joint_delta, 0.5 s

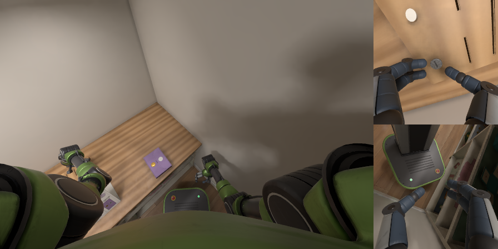R joints -13 -7 64 -6 -84 -73, 242 -118 723, -32 47 -82, 27 88 40, 44, tips 0 -31 145, 12 30 147, -12 30 146. L joints 55 26 51 -37 -52 -118, 370 720 868, -1 2 -100, -17 99 2, 32, tips 0 25 130, 12 -24 131, -12 -24 131. Torso joints 786. Base. Camera 102 -2 1777, 53 -3 -85, -6 -100 0

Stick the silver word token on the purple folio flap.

R500500500500500500499t500500500i500500499m500500500 L500513451481529529501t500500500i500500500m500500500 B500500500
